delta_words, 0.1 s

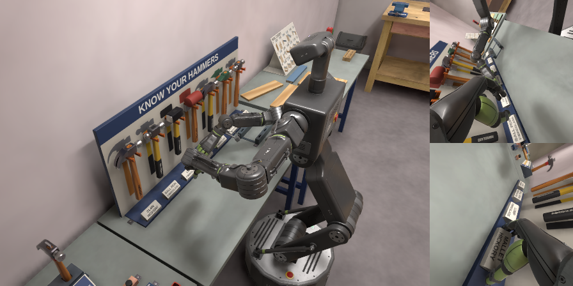R -74 1155 1343, -33 91 25, -54 3 -84, 96, tips 14 -16 122, 21 109 123, 3 108 124, -13 101 121, -27 99 105. L -90 986 1029, -29 94 18, -54 0 -84, 29, tips 15 -25 124, 24 -69 125, 6 -69 125, -9 -40 66, -21 -39 59. Base. Camera 1186, -1 62 78, 100 2 0

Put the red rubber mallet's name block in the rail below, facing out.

R right 6 up 18 near 3t501496497i500507496m500506498r500512497l499512492 L right 0 close 1t500501500m500500500r500500500l500500500 B500500500
